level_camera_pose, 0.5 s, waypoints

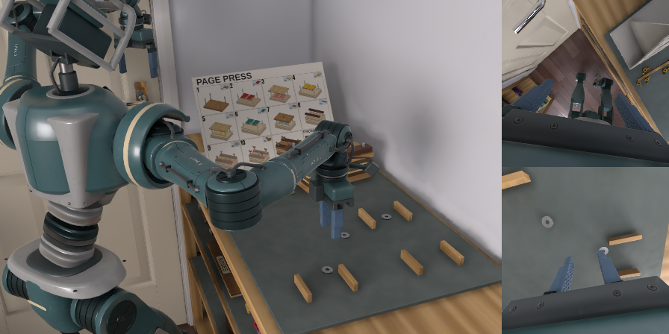R 147 618 988, 1 100 -1, 32 -1 -95, 42. L -340 398 1511, 0 100 0, 84 0 -54, 110. Base. Camera 708, -2 43 90, 100 4 0
R537654497501600499532499405042 L415599628500600500584500446110 B500500500

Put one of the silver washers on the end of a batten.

R534660485501600499531499405042
